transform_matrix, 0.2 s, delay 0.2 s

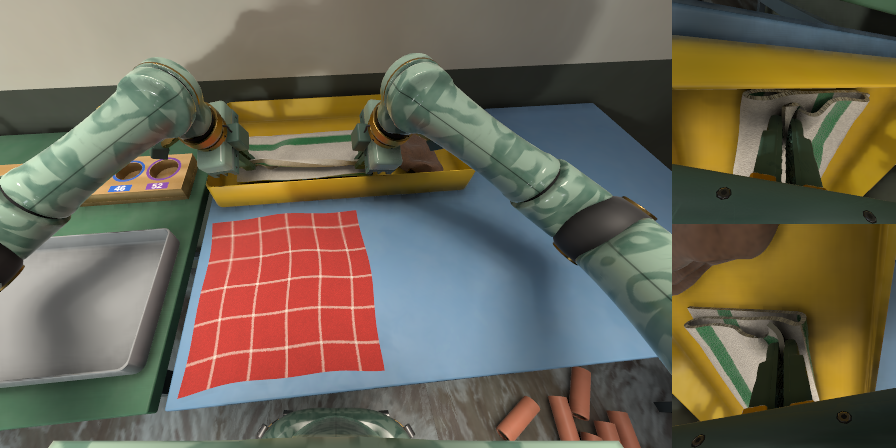R 616 -50 837, 39 24 -89, -90 -9 -42, 3. L 615 178 836, 42 -18 -89, 91 8 42, 6. Base. Camera 211 0 1203, 57 0 -82, 0 -100 0
right matrix: 0.179 -0.903 0.389 0.616 -0.966 -0.087 0.243 -0.050 -0.186 -0.420 -0.888 0.837; gripper: 0.003
left matrix: 0.008 0.905 0.425 0.615 0.980 0.078 -0.184 0.178 -0.200 0.418 -0.886 0.836; gripper: 0.006
base: 0.000 0.000 0.000

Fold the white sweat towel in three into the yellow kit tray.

right matrix: 0.173 -0.909 0.379 0.612 -0.967 -0.084 0.239 -0.053 -0.185 -0.408 -0.894 0.832; gripper: 0.000
left matrix: 0.000 0.910 0.415 0.612 0.980 0.083 -0.180 0.179 -0.198 0.407 -0.892 0.833; gripper: 0.004
